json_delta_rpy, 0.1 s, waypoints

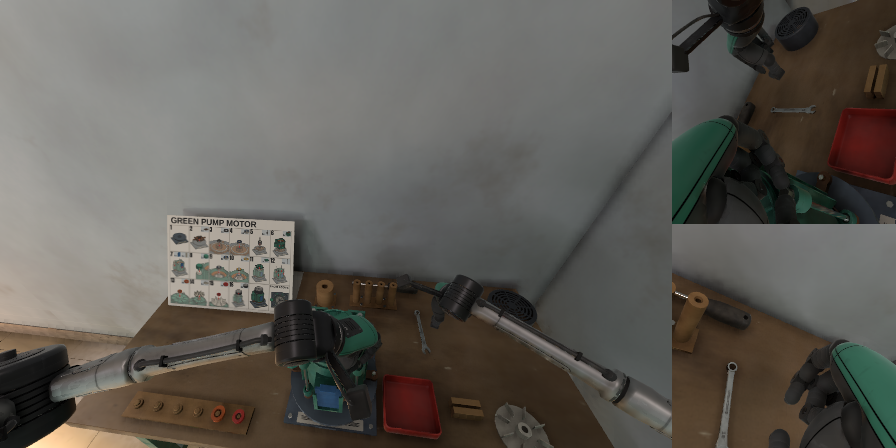R 509 -199 144, 0 0 -100, 94 -34 0, 12, tips 17 28 106, 17 66 108, 6 43 74, -10 40 66, -21 39 60. L 334 -4 213, 1 0 -100, -71 71 -1, 0, tips 18 -36 106, 20 -56 108, 7 -45 70, -10 -41 62, -22 -40 56. Base. Camera 97 10 693, 82 9 -57, 11 -99 0

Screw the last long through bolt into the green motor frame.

{"right": {"position": {"x": -0.5, "y": -0.4, "z": -0.3}, "rotation": {"roll": 0.0, "pitch": 0.0, "yaw": 0.7}, "thumb": {"thumb_x": -0.7, "thumb_y": 0.3, "thumb_z": -0.1}, "index": {"index_x": -0.2, "index_y": -0.7, "index_z": 0.8}, "middle": {"middle_x": 0.0, "middle_y": 0.1, "middle_z": 0.2}, "ring": {"ring_x": 0.0, "ring_y": 0.2, "ring_z": -1.0}, "little": {"little_x": -0.5, "little_y": 0.1, "little_z": -0.9}}, "left": {"position": {"x": -0.1, "y": -0.1, "z": -1.7}, "rotation": {"roll": 0.0, "pitch": 0.1, "yaw": 0.0}, "thumb": {"thumb_x": -0.1, "thumb_y": -9.9, "thumb_z": -5.0}, "index": {"index_x": 0.4, "index_y": 10.9, "index_z": -5.0}, "middle": {"middle_x": 0.0, "middle_y": 0.0, "middle_z": -0.3}, "ring": {"ring_x": 0.0, "ring_y": 0.0, "ring_z": 0.2}, "little": {"little_x": 0.7, "little_y": -0.1, "little_z": -0.9}}, "base": {"forward": 0.1, "left": -0.1, "turn_left": 0.0}}
